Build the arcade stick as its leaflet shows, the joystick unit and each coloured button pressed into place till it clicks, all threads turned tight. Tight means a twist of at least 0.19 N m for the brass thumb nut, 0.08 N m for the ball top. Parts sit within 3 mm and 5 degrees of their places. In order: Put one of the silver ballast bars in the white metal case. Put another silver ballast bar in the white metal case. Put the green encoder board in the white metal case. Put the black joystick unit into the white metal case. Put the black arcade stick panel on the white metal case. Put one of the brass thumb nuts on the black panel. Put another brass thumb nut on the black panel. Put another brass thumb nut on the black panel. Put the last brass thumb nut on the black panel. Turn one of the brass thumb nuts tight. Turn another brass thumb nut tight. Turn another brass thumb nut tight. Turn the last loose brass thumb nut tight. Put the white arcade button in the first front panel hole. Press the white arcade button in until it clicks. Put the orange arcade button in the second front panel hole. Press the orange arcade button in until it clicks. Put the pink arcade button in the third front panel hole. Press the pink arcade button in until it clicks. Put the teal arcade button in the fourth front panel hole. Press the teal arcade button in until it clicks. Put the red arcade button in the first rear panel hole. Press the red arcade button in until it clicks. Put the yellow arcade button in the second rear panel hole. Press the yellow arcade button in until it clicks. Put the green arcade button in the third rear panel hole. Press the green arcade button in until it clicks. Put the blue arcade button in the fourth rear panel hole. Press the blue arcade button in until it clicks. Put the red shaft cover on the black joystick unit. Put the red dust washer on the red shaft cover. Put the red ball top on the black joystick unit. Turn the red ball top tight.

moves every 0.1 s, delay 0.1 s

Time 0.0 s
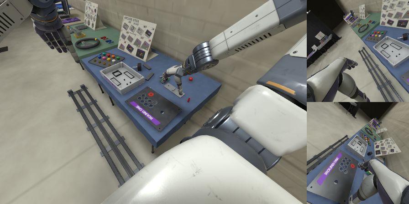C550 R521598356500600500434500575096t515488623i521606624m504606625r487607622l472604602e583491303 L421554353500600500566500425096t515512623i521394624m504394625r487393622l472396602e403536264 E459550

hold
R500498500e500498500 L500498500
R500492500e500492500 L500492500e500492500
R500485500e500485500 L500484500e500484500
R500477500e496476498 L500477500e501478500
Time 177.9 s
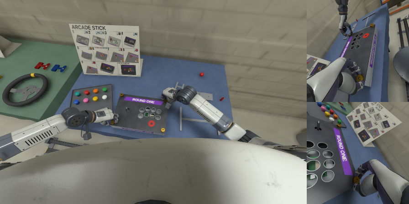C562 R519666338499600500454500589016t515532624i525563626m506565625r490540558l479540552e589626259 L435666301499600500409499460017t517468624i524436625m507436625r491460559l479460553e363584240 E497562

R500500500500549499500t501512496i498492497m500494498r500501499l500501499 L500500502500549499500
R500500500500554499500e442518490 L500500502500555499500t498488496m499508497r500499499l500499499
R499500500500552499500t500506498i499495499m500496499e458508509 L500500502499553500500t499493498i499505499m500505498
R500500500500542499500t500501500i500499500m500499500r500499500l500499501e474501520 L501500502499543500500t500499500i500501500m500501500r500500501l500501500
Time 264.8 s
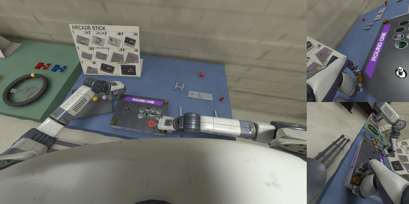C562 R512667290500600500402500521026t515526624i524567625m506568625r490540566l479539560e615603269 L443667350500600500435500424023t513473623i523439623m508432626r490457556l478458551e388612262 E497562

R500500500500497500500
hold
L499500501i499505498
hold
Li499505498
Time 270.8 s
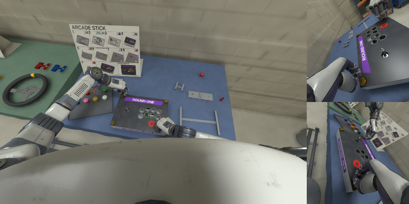C562 R509666289498600500436499577001t523545619i523561625m506561625r490540560l478540554e607617250 L445665352502600501401502487000t511452617i524442625m505440626r490459561l479459554e393608276 E497562

Rt490476504i500505500l500500502 Lt506528506i500494500m501494500r500500502
Rt495490502m500501500l501500502 Lt505524505r500500502l500500502
Rt500501500 Lt504521503
R500501500500488499500t502506500i500499500l500500502 L494507497498487501500t502519503r500500502
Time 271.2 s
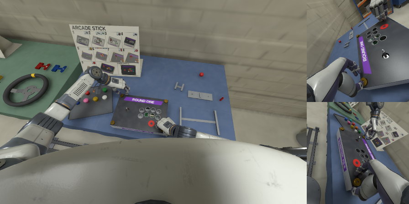C562 R510666289498600500436499577035t513518624i524569626m506568625r490540566l478540557e607617250 L445664352502600501401502487024t517471623i524433625m506431626r490459564l479461559e392608276 E497562

R503502500500469498500l500500502 L491509494498466502500t501517503m500501500
R505502501501455499500t501504500 L492510493499450501500t500510502m500501499r500501501e489517456
R504500501500451500500 L499501497501445499500t498492500e508530452
R504500501499460501500i500499499 L501499499501454499500t497487499
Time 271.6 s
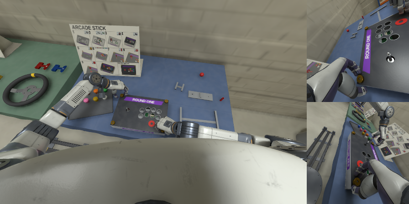C562 R511667289501600500414500550028t515525624i524568626m506567626r490540566l478539559e613609260 L443667350499600499413499451040t518488626i524433625m506432626r490459566l479461560e390611267 E497562

R502500502499478501500 L500498501501474500500t498489499
L500499501501491500500t502489499
R499500499500498500500
R500500499 Lt500498499
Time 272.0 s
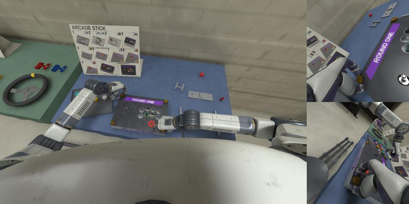C562 R512667290500600500401500516027t515526624i523567625m506567626r490540566l478539559e615601273 L443667350500600500441500420027t515474625i524433625m506432625r490460566l479461560e393618257 E497562

hold
Lt500501500
hold
hold
R501500500
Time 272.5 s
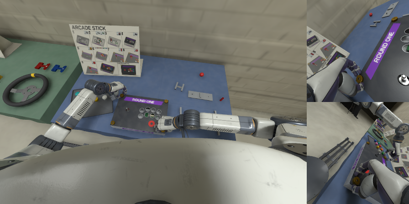C562 R512667289500600500401500515027t515526624i523567625m506567626r490540566l478539559e615601273 L443667350500600500441500420026t515474624i524433625m506432625r490460566l479461560e393618257 E497562

hold
hold
hold
Rt500510500i500491501m500494500 Lt500490500i500509500m500510500
Rt500511500i500490501 Lt500494499i500502500m500502500
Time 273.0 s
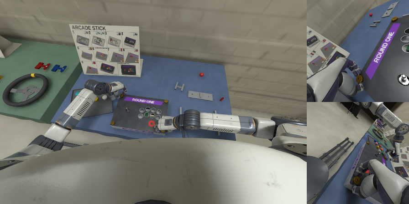C562 R512667290500600500401500515024t515527624i524566625m506567626r490540566l478539559e615601273 L443667350500600500441500420023t515472624i524434625m506434625r490460566l479461560e393618257 E497562

Rt500505500i500495500m500499500 Lt499500500i500502500m500502500
Rt501504498i499497498m500496498 Lt500494499i499502500m500503499
Rt502516494i498492496m499491496r500500498l501500498 L500500501t501483495i499509498m500510497r500500498l500500498
Rt503522492i498488496m499487495r500500497 Lt503472490i498514496m500514495r500500497
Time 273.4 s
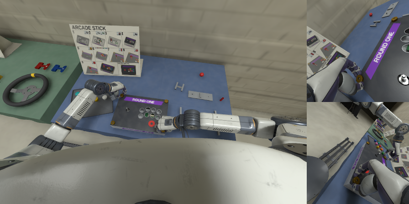C562 R512667289500600500401500515018t515531624i524562625m506565626r490540566l479539559e615601273 L443667350500600500441500420018t515470625i524438625m506437625r490460566l479461559e393618257 E497562

R500500500500508500500l501500497 L500500500500507500500t503469487i498514494m499515493l501500497e500499504
R500500500500523500500t502520493r500500497 L500500500500523500500t503469487r500500497
R500500500500529500500r500500497l501500498 L500499501500529500500i497514495r500500497l501499498
R501500501500519500500t502521492m500488495l500500498 L500499501500519500500l500500498
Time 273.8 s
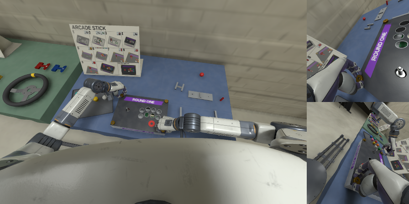C562 R512667289500600500408500538015t513532624i524560625m506565626r490540562l479539556e615606265 L443667350500600500423500436015t519468624i524438625m505438625r490460562l479460556e392615261 E497562

Rt504524491i498490496m500485494r500500497l500500498 Lt498471488m501514494r500500497l500500498
Rt506527490i498489496m499483493l500500498
Rt506528488i498488495m498483492r500501497l500501498 Lt496472488r500499497l500499498
Rl500501498
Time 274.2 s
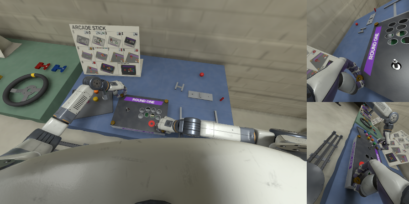C562 R512667289499600500410500544015t513533624i524559625m506565626r490540559l479540553e615607263 L443667350500600500420500440015t519468624i523438625m506438625r490460559l479460554e392615263 E497562

Rt507528488m499482492r500501498l500501498
Lt495471488r499499498l500499498
L501499502
Rr500501499l500501499
R501500502 Lt494471488r500498499
hold
Rr499502499
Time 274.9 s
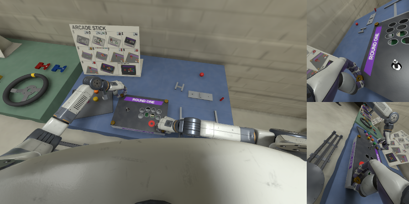C562 R512667289500600500410500543014t514533624i525559625m506565626r490542556l478542551e615607263 L443667350500600500420500440015t519469624i523439625m506438625r490457556l478458551e392615263 E497562

R501500502500501500500 L500500501500501500500
R501500502500506500500 L500499501500506500500t493470487i499514495m500513494
R501500502500511500500 L500499501500511500500
R501500502500514499500 L500499501500515500500
R501500501500515499500 L500499501500515500500
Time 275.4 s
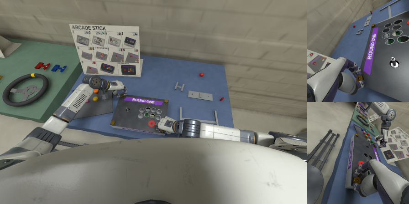C562 R512667289500600500416500554014t512533624i525559625m506566626r489543556l478542551e613609259 L443666350500600500413500450015t519469624i525439625m506438625r490457556l478458551e392614265 E497562

R501500502500511500500t509527489 L501500501500511500500t492470487i497512495
L501500500
R501500502
Rt511527489i496489496 Lt495471488i498515495
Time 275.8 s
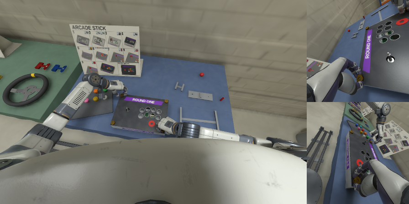C562 R512667289499600500421500562014t512533624i525558625m506566626r489543556l478542551e612611256 L443666350500600500409500458016t515468624i524438625m506438625r490457556l478458551e392613267 E497562

hold
R501500502501504499500 L501500500500504500500
R501500502501511499500t512528488 L501500499500512500500
R501500502500514500500 L501499499500514500500
Rt508528488i497488495m499479491 L501500499500509500500
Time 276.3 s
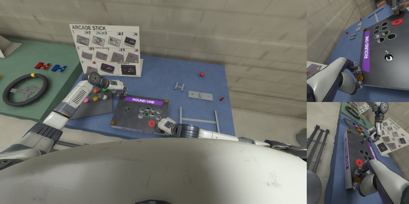C562 R511667289499600500428500570005t524541622i523556624m506565626r489543556l478542551e611614252 L443666351500600501405501468013t508466623i526437626m506439625r490457556l478458551e393612269 E497562

Rt495520491i498489496m499482493 L501500498499504500500t505474490i496516494
R505500500500501499500i498488495 Lt514484494i496516495m499512495
Rm500485493 Lt512492497
Ri497487495m500484493 Li497514495
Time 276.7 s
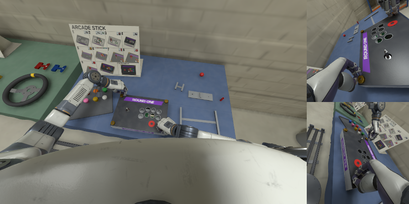C562 R511666289499600500431499572000t526549619i523557624m505562625r489543556l478542551e610615251 L443666351501600500404501471000t505448617i524441625m505444624r490457556l478458551e394612270 E497562

R505501500t493512494 Lt511493498i497513495
R501500499500500500500t493511495 L501499499500500500500t511497500i497511496m501509496
Ri499487495
Lt511496500i498512496
Rt494513494 Lt510495499m499510495
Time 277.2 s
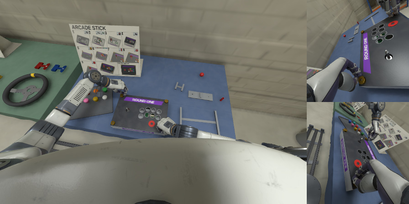C562 R510666289498600500431499572000t525548620i524556625m505561626r489543556l478542551e609615251 L444666351502600501404502472000t507449618i523443625m507443625r490457556l478458551e394612270 E497562

R500500499500500500500 L500499499500500500500
Lt510494499m498511495
R501500499m501485493
Rt494512493 Lt507497499m499511495
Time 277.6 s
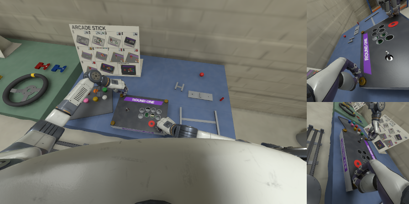C562 R510666289498600500431499573000t524548620i524556625m505561625r489543556l478542551e609615251 L444665351502600501404502472000t510448618i523447624m506442626r490457556l478458551e394612270 E497562

Ri497488495m500485493 Lt506502501i499504499m499508496r500500501
Rt495511493i497489496 Lt505505502i499502500m499506497l500500501
Rt494505497i498494498m499489495r500499502l500499501 Lt505510503i500499500m499503498r500501502
Rt491490502i500505501m500499498r501497504l501498505 L498502499t504518504i500493500m500495499r500501504l501502505
Rt490478504i501513502m501506500r500499506 Lt503525505i501488501m500490500r500501506l500502504
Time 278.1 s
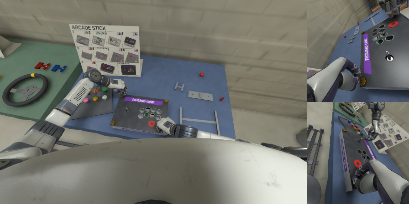C562 R510666289498600500431499573000t525547619i523556625m506560625r490543557l478541551e609615251 L444665351502600501404502472000t513450619i523446625m506443626r490458557l478459552e394612271 E497562

Rt490476505i501513502m500507500r500499504l501498507 Lt502524505i501488501m500489501r500501504l501502506
Rt490476505i500509501m500507501r500500503 Lt501522504
Rt492484502i500503499m500503500r500500502 Lt500519504i500497500m500498500r500500502l501500503
Rt498497501i500500499r500500502 Lt500519504r500500502
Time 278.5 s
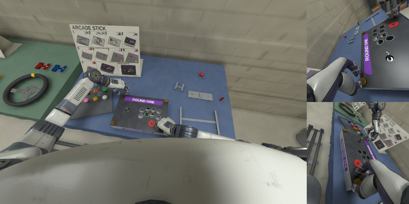C562 R510666289498600500431499573030t514523624i524569627m506568626r490541562l479539559e609615252 L444664352502600502404502472018t515466621i524433625m506432626r490459562l479461558e393612271 E497562

Rt501503500m500499500r500500502 Lt500519504m500501499l500500501
Rt503506500i500499500r500500502 Lt499520504r500500502
Rt502504500 Lt500521504
Rr500499501 Lt499522504r500501501
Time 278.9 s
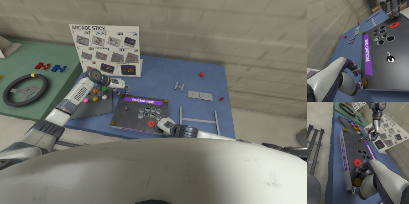C562 R510666289498600500431499572030t514523624i524569626m506568626r490541564l479539559e609615252 L445664352502600502404503472020t516467622i524433625m506433625r490459564l479461559e393612271 E497562

Rt500501500i500499499r500499501 Lt500523503r500501501
Rt500501500
Lt499524502
Lt499525502
R497499501500499498500 Lt499526502
Lt499527502
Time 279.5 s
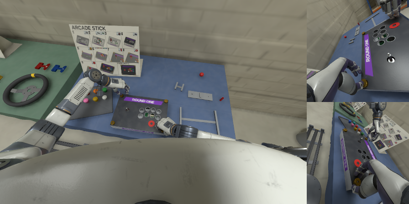C562 R510666289498600500431499572026t515526624i524567625m506567626r490540566l479539559e608615252 L445664352502600502404503472021t516469624i524433625m506433625r490460566l479461559e393612271 E497562

Lt499528502
hold
Lt499529502
Lt499530501
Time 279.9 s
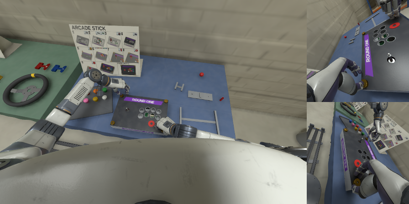C562 R510666289499600500430500572026t515526624i524567625m506567626r490540566l479539559e607615252 L445664352503600502404503472022t515470624i524433625m506433625r490460566l479461559e393612271 E497562

R499498500t500497500i500503500m500503499 L490505496499500502500t499534500i500497500m501497500
R502494500 L487500494498500503500t499535500
R504489500m500503500 L486494493t500536499
R503487500 L495487497t500495500m500499500
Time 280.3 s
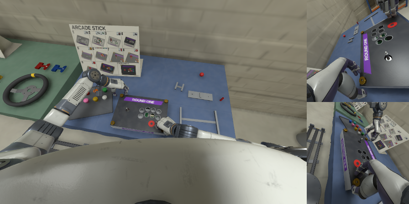C562 R511664289500600500430500572032t515523624i524570625m506570625r490540566l479539559e610614252 L443663350500600500404500472057t515502625i524430625m507430625r490460566l479461559e392611270 E497562

R502489500 L500486499t500478500
Lt500476500
Lt501485499
hold
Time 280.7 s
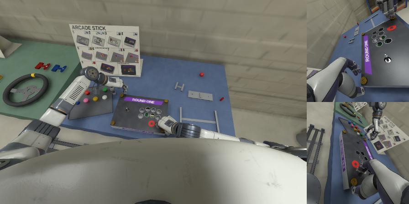C562 R511661289500600500430500572032t515523624i524570625m506571625r490540566l479539559e610614253 L442659350500600500404500472035t515479624i524430625m507430625r490460566l479461559e391610270 E497562

L499500500
Lt500499500
hold
hold
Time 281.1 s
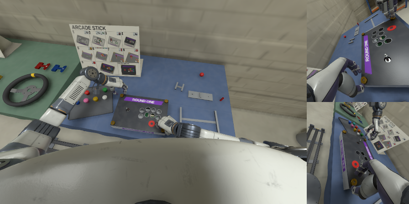C562 R511661289500600500430500572032t515523624i524570625m506571625r490540566l479539559e610614253 L442659350500600500404500472032t515477624i524430625m507430625r490460566l479461559e391610270 E497562

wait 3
R501500500
hold
R501500500
hold
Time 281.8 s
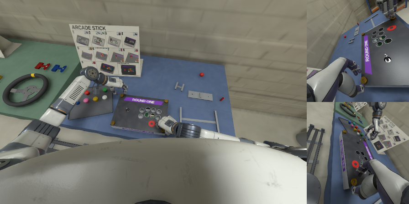C562 R512661289500600500430500572032t515523624i524570625m506571625r490540566l479539559e610614253 L442659350500600500404500472032t515477624i524430625m507430625r490460566l479461559e391610270 E497562

hold
L492501500500496500500t500505500i500495500m500495500
L483501501500491500500t500507500i500493500m500493500
L472501502500486500500t500506500
L466501502500483500500
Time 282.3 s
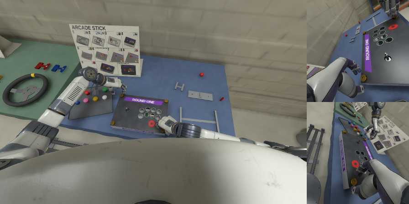C562 R512661289500600500430500572032t515523624i524570625m506571625r490540566l479539559e610613253 L438660350500600500407500464042t515482624i524425625m507424625r490460566l479461559e388609267 E497562

L463502502500481500500
L463503503500481500500
L463503503500481500500
L463503503500481500500
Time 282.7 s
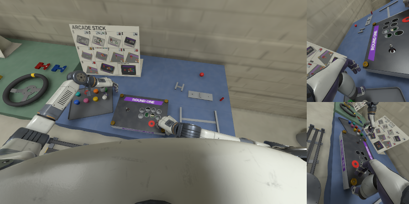C562 R512661289500600500430500572032t515523624i524570625m506571625r490540566l479539559e610613253 L423660351500600500419500441046t515484624i524423625m507423625r490460566l479461559e383608260 E497562

L464507502500482500500
L466513502500484500500
L478518501500489500500
L489519501500494501500
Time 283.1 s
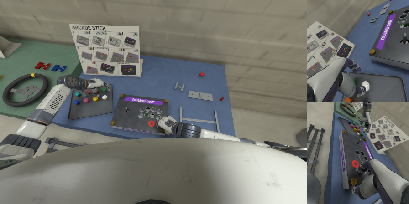C562 R512661289500600500430500572032t515523624i524570625m506571625r490540566l479539559e610613253 L409664352501600500435500424046t515484624i524423625m507423625r490460566l479461559e381608255 E497562

L497513501
hold
L501500500501500500500
R500500500
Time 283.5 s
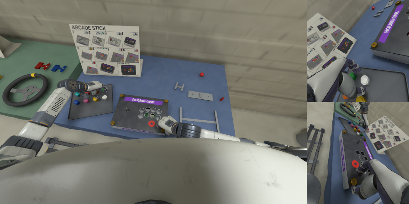C562 R512661289500600500430500572032t515523624i524570625m506571625r490540566l479539559e610614253 L408668352500600500438500422046t515484624i524423625m507423625r490460566l479461559e382609255 E497562

hold
L500500500
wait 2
L500509500
L501518501
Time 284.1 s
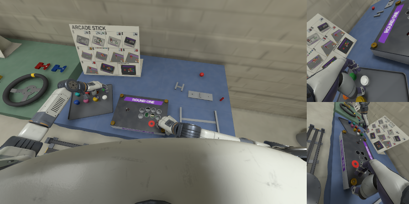C562 R512661289500600500430500572032t515523624i524570625m506571625r490540566l479539559e610613253 L408668352500600500438500422046t515484624i524423625m507423625r490460566l479461559e382609255 E497562

L501523501
L500520501
L500513500
L500505499
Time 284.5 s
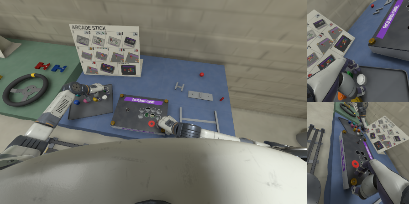C562 R512661289500600500430500572032t515523624i524570625m506571625r490540566l479539559e610613253 L408677352500600500438500422046t515484624i524423625m507423625r490460566l479461559e385612256 E497562

hold
Lt500493500i500506500m500506500
Lt500497500i500501500m500501500
Lt500493499i499503499m500503499r500500499l500500499
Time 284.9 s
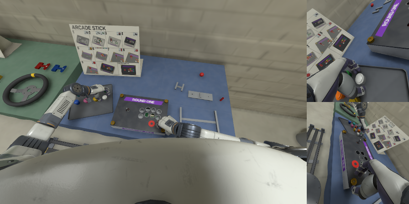C562 R512661289500600500430500572032t515523624i524570625m506571625r490540566l479539559e610613253 L408677352500600500438500422040t515481624i524426626m507426625r490460566l479461559e385612256 E497562

Lt500496500i500505500m500505500r499500500l501500500
Li500505500m500505500
Lt500498500m500504500r500500501l500500501
Lt500497500i500505500m500505500
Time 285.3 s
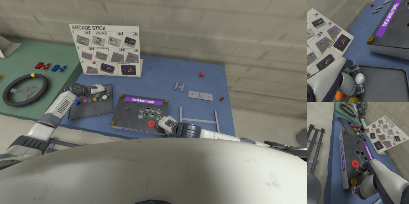C562 R512661289500600500430500572032t515523624i524570625m506571625r490540566l479539559e610613253 L408677352500600500438500422031t515476624i524430625m507430625r490460566l479461559e385612256 E497562

Lt500496500
Lt500496499i500501499m500501499r500500499l500500499
Lt501490498i499502499m500503498r500500497l501500497
Lt501485496i499505498m499505497
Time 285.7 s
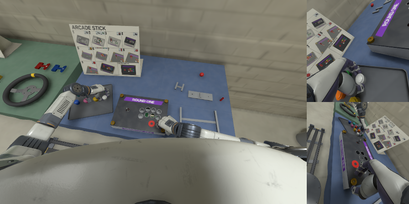C562 R512661289500600500430500572032t515523624i524570625m506571625r490540566l479539559e610613253 L408677352500600500438500422029t515476625i524432625m507432626r490460566l478461560e385612256 E497562

Lt501487497r500500497l501499497
Li499507499m500507498r500500497l501499497
Lt500488497r500500497
Lr500500497l500500498
